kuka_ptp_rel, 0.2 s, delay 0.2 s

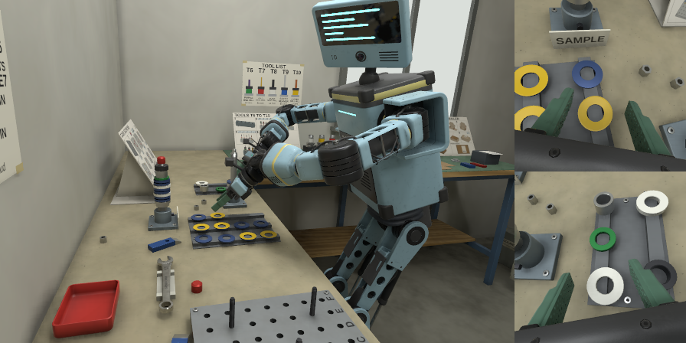R joints 95 53 -102 121 28 -52 -109, 515 -175 64, 66 26 -70, 36 -93 0, 69. L joints 93 37 -96 101 32 -55 -109, 604 134 61, 69 -16 -70, -23 -97 0, 64. Torso joints 472. Base. Camera 619 1209 463, -13 -96 -26, -99 12 4

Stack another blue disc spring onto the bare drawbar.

L: PTP_REL {A1 -1.91, A2 -0.75, A3 -0.37, A4 -1.75, A5 -2.11, A6 1.36, A7 0.75}
